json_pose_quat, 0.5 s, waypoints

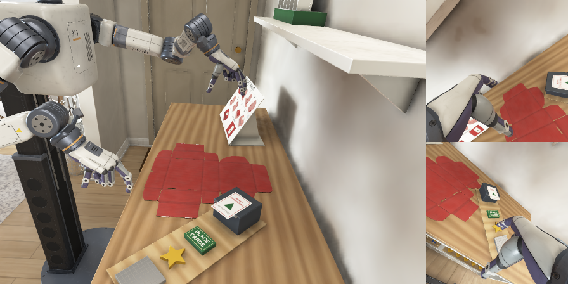R 306 -362 1025, -1 1 -100, 100 2 -1, 96, tips 15 -12 123, 23 106 124, 6 106 125, -10 40 66, -22 39 60. L 624 -28 1207, 0 0 -100, -100 0 0, 96, tips 15 12 123, 23 -106 124, 6 -106 125, -10 -40 66, -21 -39 60. Camera 574 -954 1485, 2 89 -46, 100 1 6
{"right": {"position": [0.306, -0.362, 1.025], "rotation": [0.007, -0.699, -0.715, -0.001], "gripper": 0.096, "thumb": [0.015, -0.012, 0.123], "index": [0.023, 0.106, 0.124], "middle": [0.006, 0.106, 0.125], "ring": [-0.010, 0.040, 0.066], "little": [-0.022, 0.039, 0.060]}, "left": {"position": [0.624, -0.028, 1.207], "rotation": [0.000, -0.707, 0.707, 0.000], "gripper": 0.096, "thumb": [0.015, 0.012, 0.123], "index": [0.023, -0.106, 0.124], "middle": [0.006, -0.106, 0.125], "ring": [-0.010, -0.040, 0.066], "little": [-0.021, -0.039, 0.060]}}

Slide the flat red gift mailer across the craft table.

{"right": {"position": [0.354, -0.201, 0.959], "rotation": [-0.016, -0.569, -0.818, 0.078], "little": [-0.021, 0.039, 0.060]}}
